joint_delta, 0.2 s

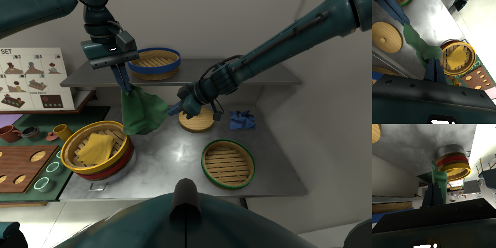R joints 132 10 -145 106 48 12 66, 470 48 303, 21 70 -68, -97 22 -8, 2. L joints 110 40 -90 94 106 -101 91, 466 177 400, 1 -1 -100, -57 82 -1, 3. Torso joints 482. Base. Head 0 46. Camera 110 0 611, 70 0 -72, 0 -100 0

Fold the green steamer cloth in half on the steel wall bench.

R537488486514345520661498 L492513502532498508428501 B500500500 E501500
